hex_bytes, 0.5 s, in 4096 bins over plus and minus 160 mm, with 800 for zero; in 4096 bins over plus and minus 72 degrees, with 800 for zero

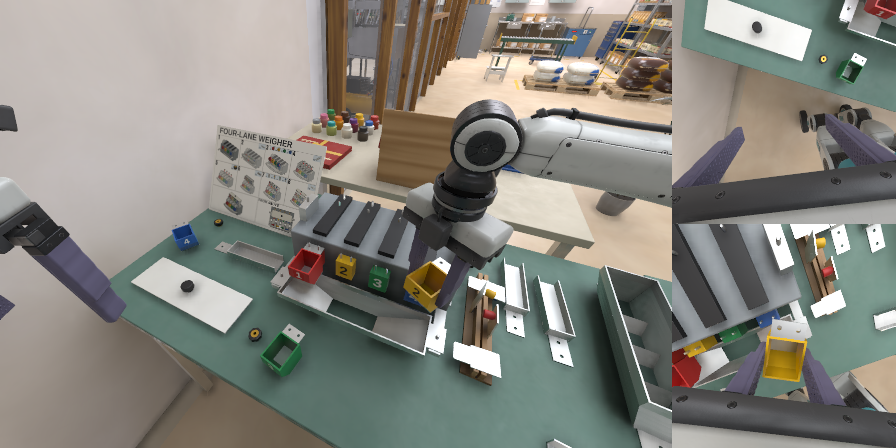R 157 366 265, 0 100 -1, 57 -1 -82, 52. L -335 275 167, 0 100 0, 100 0 0, 128. Base. Head 0 41. Camera 1365, 0 65 76, 100 0 0

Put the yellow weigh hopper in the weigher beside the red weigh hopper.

4512637EC7FC805554A0A800800800800800800000800800800800800
